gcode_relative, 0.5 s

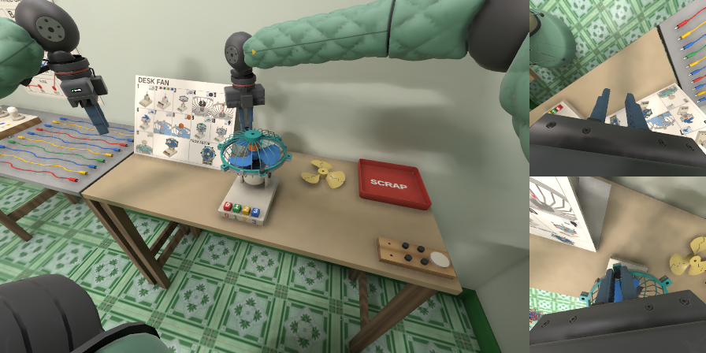R 704 316 182, 0 -1 -100, 57 -82 1, 12. L 459 604 247, 0 0 -100, 65 76 0, 28. Camera 139 38 509, 71 27 -65, 36 -93 0

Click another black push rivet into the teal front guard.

T1 G91 G1 X-0.4 Y0.4 Z-6.5 A0.0 B0.0 C0.0 S0.3
